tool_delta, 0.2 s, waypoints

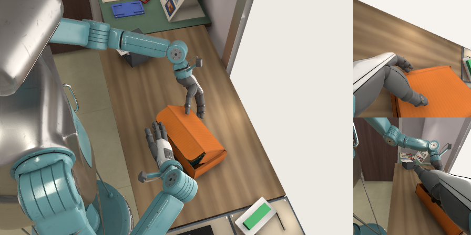R -33 948 458, -53 81 24, 21 -15 97, 30, tips 55 104 74, 27 143 97, 4 153 102. L 126 992 647, 0 39 -92, -55 -77 -33, 84, tips 15 3 124, 21 -96 125, 4 -96 126. Base. Camera 1883, 5 84 53, 100 -6 0

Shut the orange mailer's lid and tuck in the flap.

R470519493484474483501t500500500i500501500m500500500 L499500500500500500499t500500500i499499500m500500500 B500501500
